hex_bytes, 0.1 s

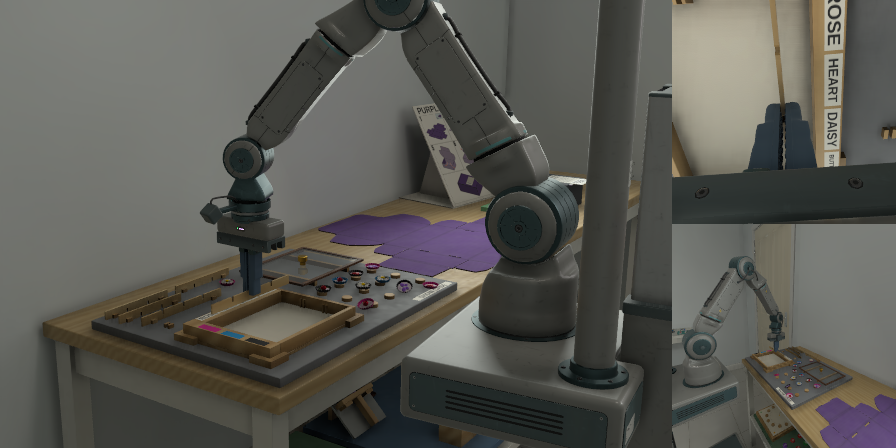R -142 485 1456, 0 100 0, -82 0 58, 2. Base. Camera 1374, 0 25 97, 100 0 0

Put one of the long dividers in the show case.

7FD7BC806800800800F69800800800
